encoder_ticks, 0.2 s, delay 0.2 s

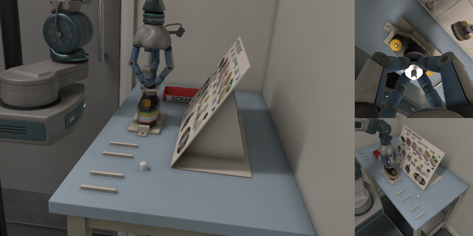R joints -70 75 -11 132 0 59 91, 364 131 140, 0 0 -100, -12 -99 0, 23, tips 0 -21 157, 21 0 157, 0 21 157, -21 0 157. Torso joints 594. Base. Camera 476 -888 430, -2 93 -37, 100 5 7
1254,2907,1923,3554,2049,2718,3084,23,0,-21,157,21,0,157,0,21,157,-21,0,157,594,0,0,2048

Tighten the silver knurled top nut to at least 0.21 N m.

1238,2931,1930,3544,2045,2720,3660,9,0,-1,147,-7,0,140,0,-8,140,8,0,140,594,0,0,2048
